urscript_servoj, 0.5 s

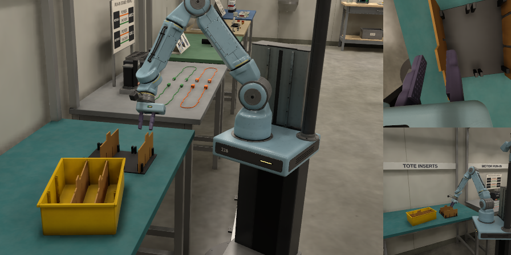R joints 71 32 27 124 -123 -29 -113, 422 -264 147, 50 25 -83, 44 -90 0, 29. Torso joints 584. Camera 1589 809 719, -76 -55 -34, -59 80 3
servoj([1.2328, 0.5593, 0.4661, 2.1709, -2.1487, -0.5110, -1.9647])
rq_move(153)
set_torso([0.584])

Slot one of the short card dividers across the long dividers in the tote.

servoj([1.3060, 0.6810, 0.5690, 2.2329, -2.0628, -0.3228, -2.2123])
rq_move(191)
